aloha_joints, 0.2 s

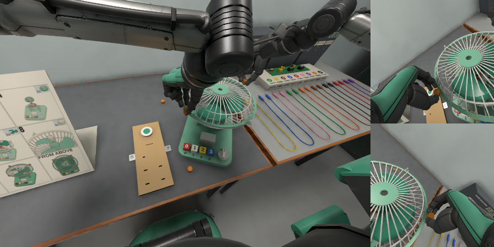R joints 80 93 -57 120 84 -65 22, 474 -356 196, 0 0 -100, 99 15 0, 10, tips 16 34 124, 24 57 124, 6 61 125, -10 41 61, -22 40 56. L joints 120 2 -91 106 75 -98 110, 400 -120 197, -1 0 -100, -99 -15 0, 14, tips 15 -33 124, 24 -61 125, 6 -62 125, -10 -40 65, -22 -39 59. Torso joints 203. Base. Camera 154 -26 444, 59 -23 -78, -30 -95 5
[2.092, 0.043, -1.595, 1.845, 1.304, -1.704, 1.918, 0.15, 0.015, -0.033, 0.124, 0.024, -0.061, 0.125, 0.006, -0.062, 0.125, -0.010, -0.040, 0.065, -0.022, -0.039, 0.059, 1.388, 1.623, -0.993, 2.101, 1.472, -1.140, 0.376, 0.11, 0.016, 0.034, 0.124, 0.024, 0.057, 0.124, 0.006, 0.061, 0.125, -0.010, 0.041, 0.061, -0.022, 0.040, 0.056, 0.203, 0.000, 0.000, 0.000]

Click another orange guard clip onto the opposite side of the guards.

[2.092, 0.043, -1.595, 1.845, 1.304, -1.704, 1.918, 0.18, 0.015, -0.030, 0.125, 0.024, -0.063, 0.125, 0.006, -0.063, 0.125, -0.010, -0.040, 0.066, -0.022, -0.039, 0.059, 1.388, 1.623, -0.994, 2.101, 1.472, -1.139, 0.375, 0.00, 0.016, 0.036, 0.123, 0.024, 0.056, 0.124, 0.006, 0.059, 0.124, -0.010, 0.041, 0.061, -0.021, 0.040, 0.056, 0.203, 0.000, 0.000, 0.000]
